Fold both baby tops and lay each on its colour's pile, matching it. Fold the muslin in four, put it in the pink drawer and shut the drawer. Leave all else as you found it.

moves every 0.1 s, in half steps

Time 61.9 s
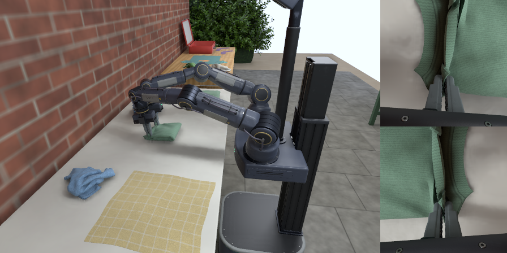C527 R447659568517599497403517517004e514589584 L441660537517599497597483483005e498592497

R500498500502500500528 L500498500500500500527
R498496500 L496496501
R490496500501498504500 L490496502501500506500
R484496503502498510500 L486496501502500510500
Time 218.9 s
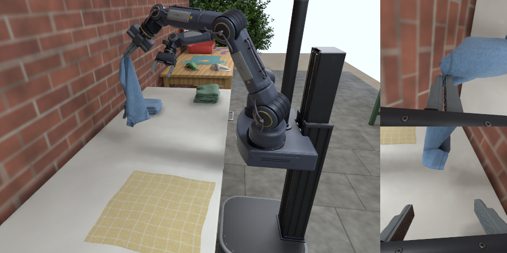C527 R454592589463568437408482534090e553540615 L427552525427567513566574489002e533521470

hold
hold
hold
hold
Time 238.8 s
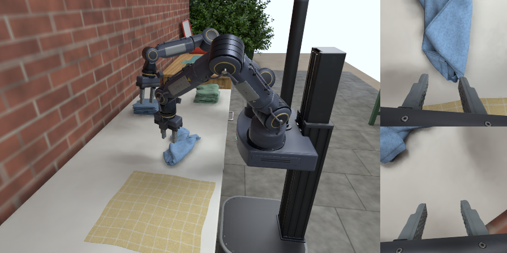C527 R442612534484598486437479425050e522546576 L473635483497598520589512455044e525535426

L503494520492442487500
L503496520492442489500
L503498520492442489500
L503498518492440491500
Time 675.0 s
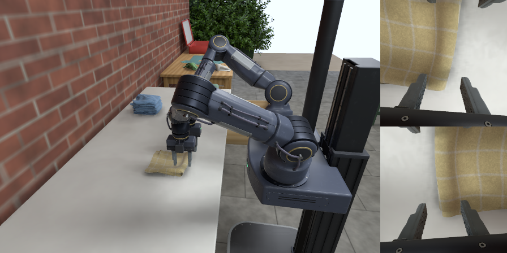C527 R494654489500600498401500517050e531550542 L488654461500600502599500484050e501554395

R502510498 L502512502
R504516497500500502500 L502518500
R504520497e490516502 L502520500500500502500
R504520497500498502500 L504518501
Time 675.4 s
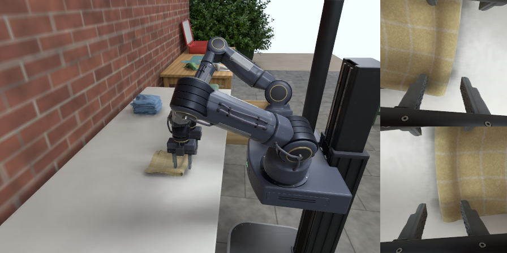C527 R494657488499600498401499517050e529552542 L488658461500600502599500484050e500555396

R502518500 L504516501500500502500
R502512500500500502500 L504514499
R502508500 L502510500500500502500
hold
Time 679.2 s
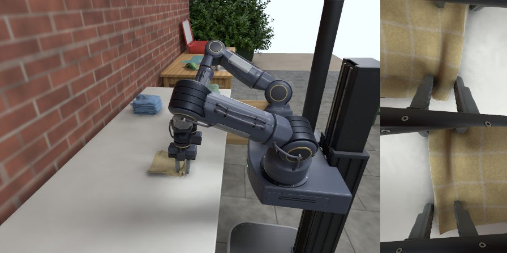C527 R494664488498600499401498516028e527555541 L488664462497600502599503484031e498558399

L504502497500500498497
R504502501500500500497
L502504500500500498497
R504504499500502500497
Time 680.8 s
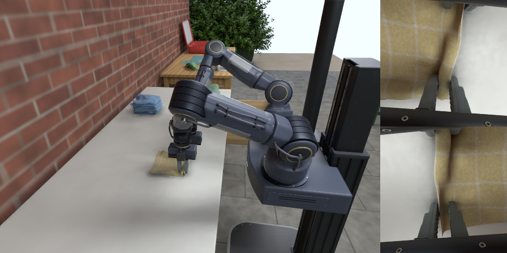C527 R494664488498600498401498516015e527555541 L488664462498600502599502484016e498558399

R496502503 L498502498
R495504503500500500497 L494502499
R495504503 L494504501
R493502504 L494504501
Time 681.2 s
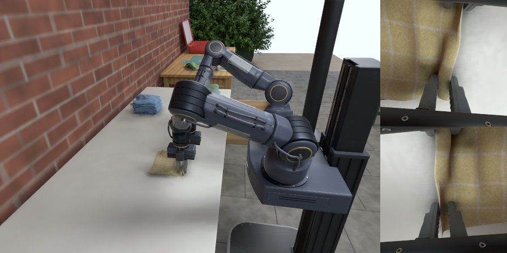C527 R493664488497600498401498516013e527555541 L487664462498600502599502484016e498558399

R493502504 L494502499
R492504502500502500497 L492502500
R494504501500502500508 L494504499
R495502503500500500508 L494502499
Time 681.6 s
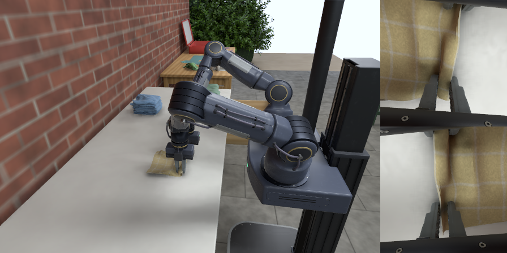C527 R491664489497600498401498516011e526556541 L485664462498600502599502484016e498559399

R495502503 L494502499
R496504503 L494504499
R498504502500500500508
R498504502 L498502498
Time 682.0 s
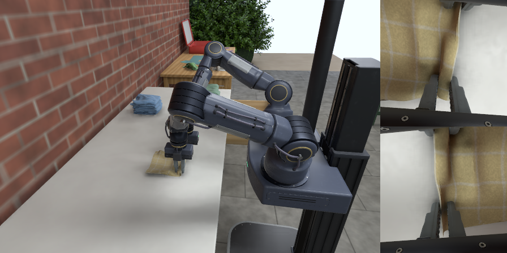C527 R490664489497600498401497516011e526556541 L484664462498600502599502484016e498559399

hold
R500502502
hold
R502504502500500498508 L500504500
R502504502
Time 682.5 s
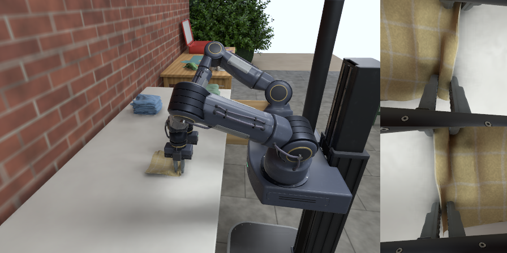C527 R490664489498600498401498516010e526557541 L484664462498600502599502484016e498559399

hold
L502502498
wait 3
R502502502502500500504 L500502498500500500494
hold
R500502502 L498502498500500500494
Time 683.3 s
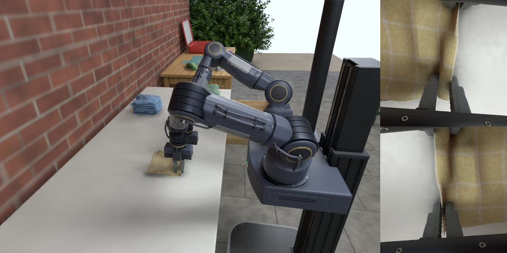C527 R490664489498600498401498516006e526556541 L484664462498600502599502484016e498559399

R498502502500502500504
L498502498
R500502502500500500504 L498502500
L498502500
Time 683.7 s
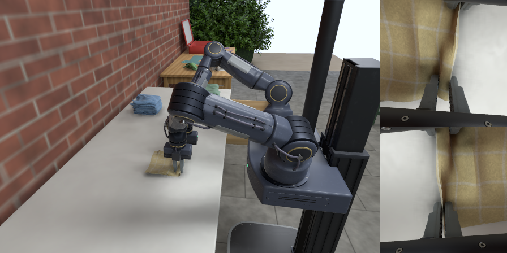C527 R490664489498600498401498516004e526557541 L483664463498600502599502484015e498559399

R498502502 L498502498500500500494
L498502498500500500504
hold
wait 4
R500500502500500500492 L500498498500498500492
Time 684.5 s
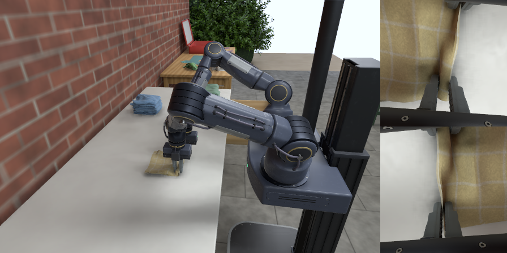C527 R489664489498600498401498516004e526557541 L483664463498600502599502484014e498560399

R498496502 L498494498
R495490503500500502500 L498488500
R494486501 L498486500498500502500
R494484501501500504500 L496484499
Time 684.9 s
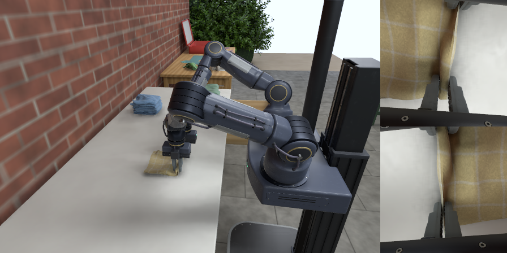C527 R488662489497600498401497516004e526556541 L482662463498600502599503484012e498558399

R494484501 L496484499501500504500
R494484501 L496484499
R494484501502502502500 L496484499500500502500
R496484501503502504500 L496484501498500502500
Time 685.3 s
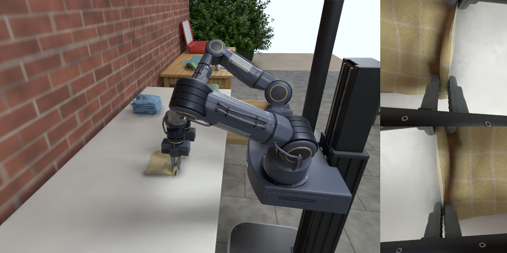C527 R486659490495600499401496516004e527554541 L481659463496600503599504484012e499556398

R496484503 L496484501
R496486503500500502500 L498486500500500502500
R495488503500500502500 L498488500
R496492501 L498490500500500502500
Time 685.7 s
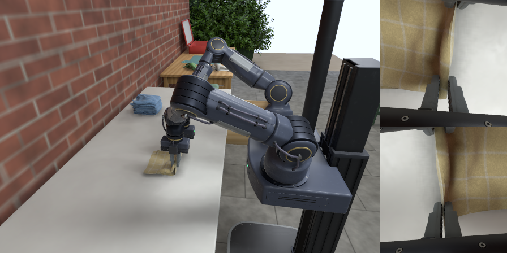C527 R485656490494600499402494517004e528552541 L480656463495600502599506484012e500555398

R498494500 L498492500
hold
hold
hold
R498492500500500502500 L498492498
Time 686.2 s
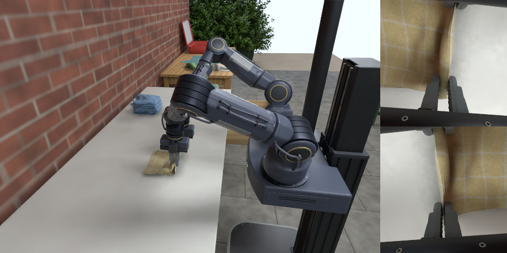C527 R485655490493600499402494517004e529552541 L479655463494600502599506484012e500554398

R494484501 L494484499500500502500
R488476502500500502500 L488476500
R484472503500500502500 L486472503500500502500
R484468503501500504500 L486470503501500504500
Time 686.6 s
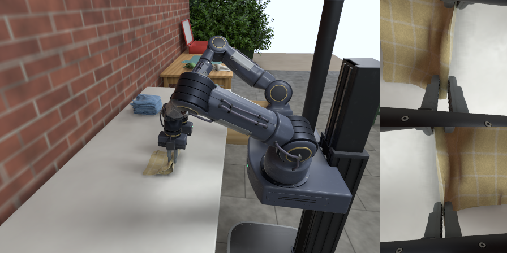C527 R482652490492600499402492517004e530550541 L477651463493600503598507484012e501552397

R486468503 L486470503
R486468503 L486468501
R486468503500500502500 L486468501500500502500
R488468502 L488468502501500504500e505494493
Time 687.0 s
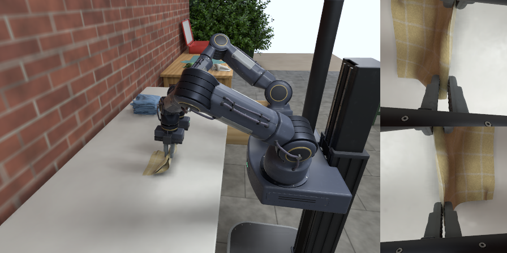C527 R479644491490600500402490516004e532548541 L473644464491600503598509484012e503550397

R490468502501500504500 L490468502
R490466502 L490466500
R490464502 L490466500
R492466502e502500502 L492466502
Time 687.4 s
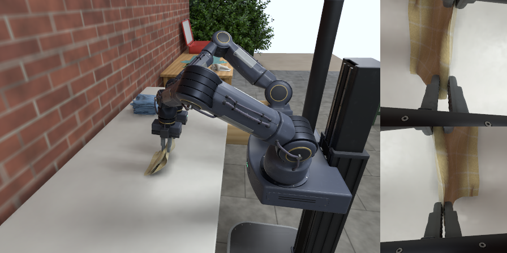C527 R476638491488599500402489516004e534545541 L471638464490599504598511484012e504548396

R492468502 L492466502
R493466504 L492466502
R492466502 L494466501
R494466501 L494466501
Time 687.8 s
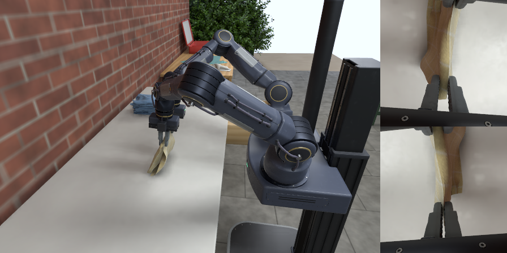C527 R474630492489599500402489516004e535544541 L469630465490599504598510484012e506546395

R496466501 L494464499
R494464501 L494464501
R496466501 L496466501
R496468501 L496470501
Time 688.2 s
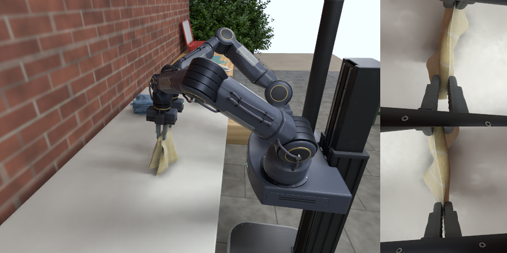C527 R473623492489599500402489516003e536542541 L467623465490599504598511484012e508544396

R498472500 L498472498
R500478500 L500478498
R500486500 L500486500
R500492502 L502492500
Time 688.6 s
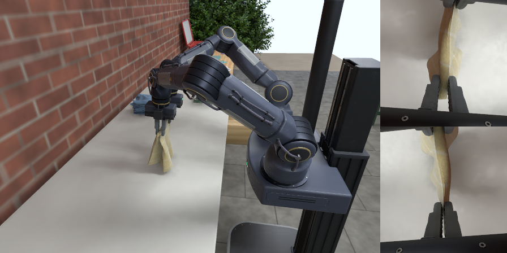C527 R472619492489599500402489516003e537540540 L467619465490599504598511484012e509542396

hold
hold
hold
hold
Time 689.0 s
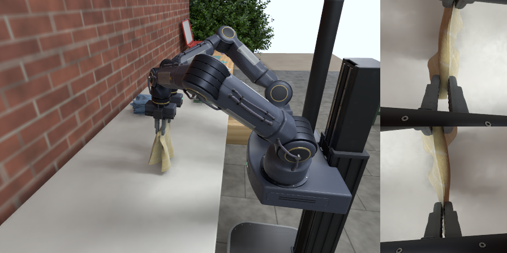C527 R472618492489599500402489516004e537540540 L467618465490599504598511484012e509542396

hold
hold
hold
hold
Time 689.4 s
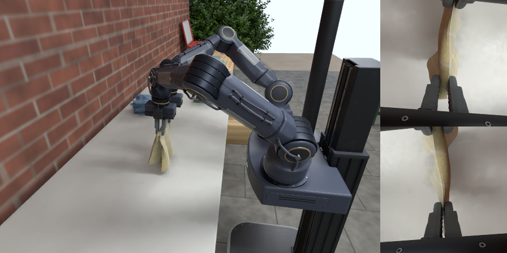C527 R472618492489599500402489516004e537540540 L467618465490599504598511484012e509542396

hold
hold
hold
hold
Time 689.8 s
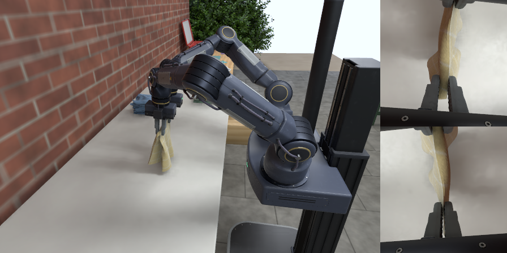C527 R472618492489599500402489516004e537540540 L467618465490599504598511484012e509542396

hold
B495498500
B487495500
B477492500
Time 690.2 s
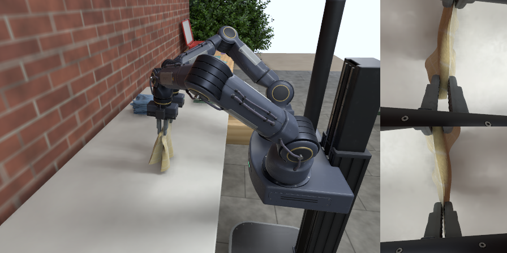C527 R475619493489599500402489516004e540540541 L470619466490599504598510484012e511542396

B469490500
B462487500
B454484500
B447482499
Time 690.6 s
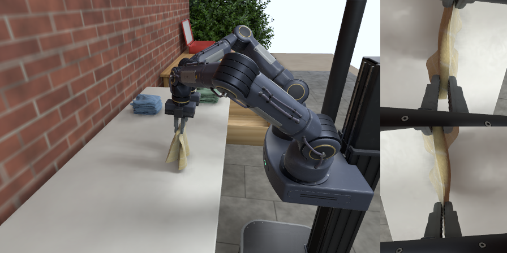C527 R493619495489599500402489516004e556540543 L488619468490599504598510484012e528542398

B442481499
B438479500
B436478500
B435478500
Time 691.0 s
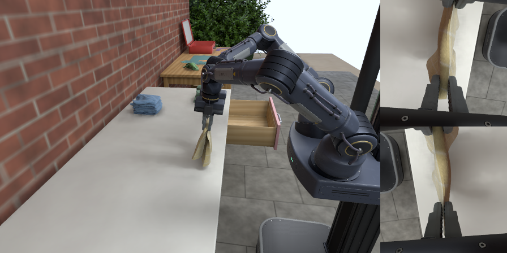C527 R522618499489599500402489517004e584540547 L517618472490599504598511484012e555542402

R500500500 B433477499
B435477499
B436478500
B439479500
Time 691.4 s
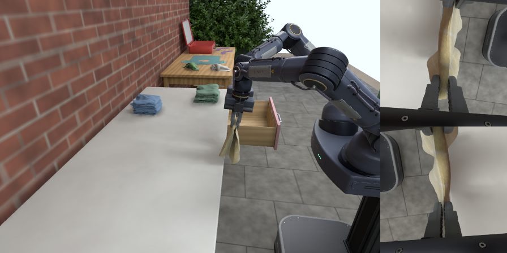C527 R551618503489599500402489517003e613540551 L545618476490599503598511484012e584542406

B442480500
B448482500
B455485500
B462487499
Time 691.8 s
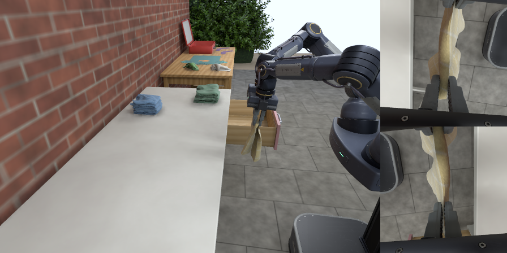C527 R573618506488599500402489517003e636540554 L568618480490599504598511484012e607542410

B470490499
B479493500
B487496500
B496497500
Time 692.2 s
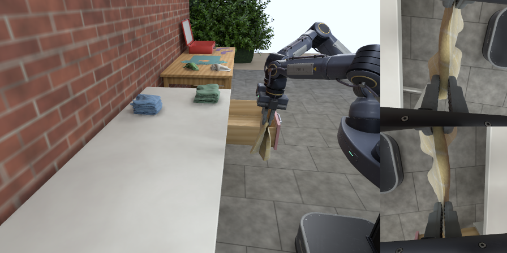C527 R581618508489599500402489517003e647541556 L576618481490599504598511483012e617542411

B500495500
B501489500
B501481500
R507496505500500500500 B501473501
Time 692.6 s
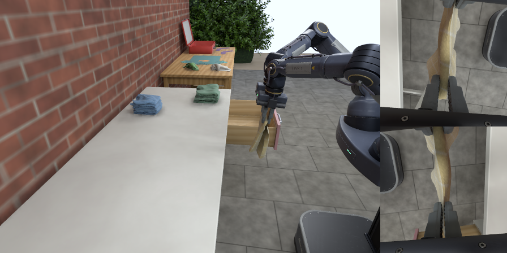C527 R582618513489599500402489517004e648540560 L577618486490599504598511484012e618542415

L503498504 B501467501
B501460500
R500500502 B501455500
B501449501
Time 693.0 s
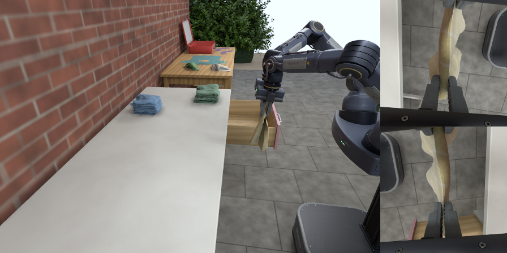C527 R585618531489599500402489517003e650541576 L580618504490599504598511484012e621542432

B502445500
B502439500
B502436500
B502432501
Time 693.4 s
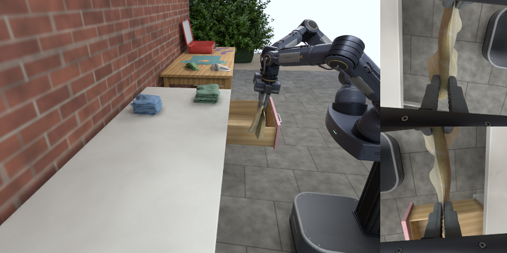C527 R589619553489599500402489517003e654541601 L583619526490599504598510484012e625542457

B502429501
B502428501
B502426500
B502425500
